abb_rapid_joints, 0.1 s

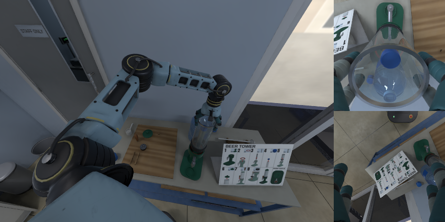R joints -12 147 51 89 -32 108 132, 365 -191 775, 0 0 -100, 0 100 0, 112, tips 19 -66 131, 19 66 131, -19 66 131, -19 -66 131. L joints 108 31 -116 83 -73 76 158, 537 157 429, 0 0 -100, -36 93 0, 75, tips 19 45 131, 19 -46 132, -19 -46 131, -19 45 132. Torso joints 942. Base. Head 41 42. Camera 118 55 868, 55 49 -68, 66 -75 0
T_ROB_R: MoveAbsJ [-12.5,146.5,51.1,88.6,-32.1,107.5,131.8], vmax, fine, tool0;
T_ROB_R: g_MoveTo 111.7;
T_ROB_R: Set_thumb [18.6,-65.8,131.2];
T_ROB_R: Set_index [18.6,65.7,131.2];
T_ROB_R: Set_middle [-18.6,65.7,131.2];
T_ROB_R: Set_ring [-18.6,-65.7,131.2];
T_ROB_L: MoveAbsJ [107.8,30.8,-115.5,83.2,-72.5,76.5,158.1], vmax, fine, tool0;
T_ROB_L: g_MoveTo 74.6;
T_ROB_L: Set_thumb [19.5,44.7,130.8];
T_ROB_L: Set_index [18.6,-46.1,131.6];
T_ROB_L: Set_middle [-18.6,-45.8,131.3];
T_ROB_L: Set_ring [-18.6,44.8,131.5];
Set_torso [942.1];
Set_base [0.0,0.0,0.0];
Set_head [41.4,42.4];

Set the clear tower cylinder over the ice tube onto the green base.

T_ROB_R: MoveAbsJ [-12.4,146.4,51.1,88.7,-32.1,107.5,131.8], vmax, fine, tool0;
T_ROB_L: MoveAbsJ [107.1,30.9,-115.8,83.5,-73.1,75.5,158.3], vmax, fine, tool0;
T_ROB_L: g_MoveTo 59.7;
T_ROB_L: Set_thumb [18.7,24.4,129.3];
T_ROB_L: Set_index [20.6,-15.1,128.6];
T_ROB_L: Set_middle [-16.6,-13.8,126.9];
T_ROB_L: Set_ring [-16.6,13.8,127.0];
Set_base [-0.1,0.1,0.0];
Set_head [41.3,42.4];
